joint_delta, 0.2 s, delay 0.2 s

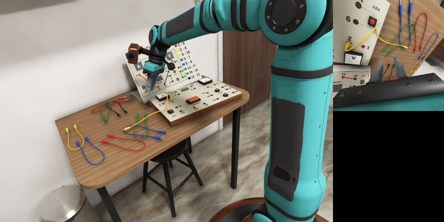R joints -21 1 106 23 67 -40, 611 299 912, -1 38 -93, -80 55 23, 30. Base. Camera -236 316 1298, 85 -7 -52, -17 -97 -15

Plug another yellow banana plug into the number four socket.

R463485536561424875500
